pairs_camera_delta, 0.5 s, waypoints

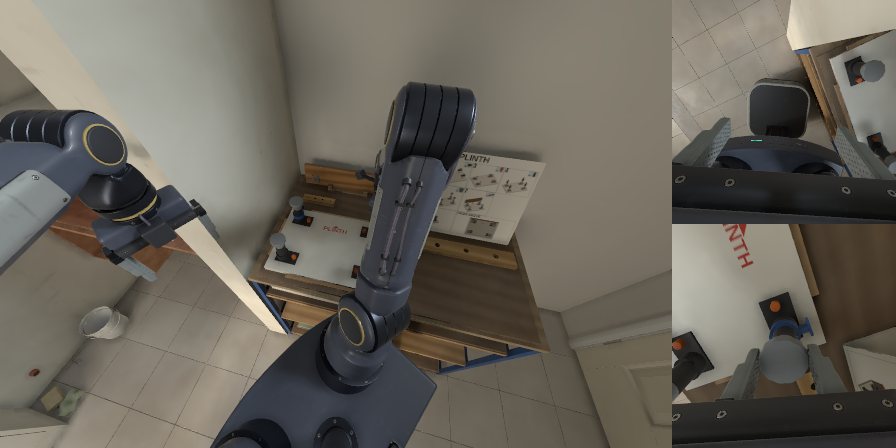R 145 -24 768, 0 62 79, 50 -68 54, 48. L -285 53 417, 0 62 79, 69 -57 45, 110. Base. Head -46 52. Camera 727, 0 -61 -79

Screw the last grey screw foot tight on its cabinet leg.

R: position x=+1 y=-1 z=+1 rotation rx=+0.4 ry=+20.7 rz=+26.3 grip=-6 | L: position x=+0 y=+0 z=+0 rotation rx=+0.1 ry=+0.0 rz=+0.0 | base forward=+0 left=+0 turn_left=+0.0 | head pan=+0.1 tilt=+0.0
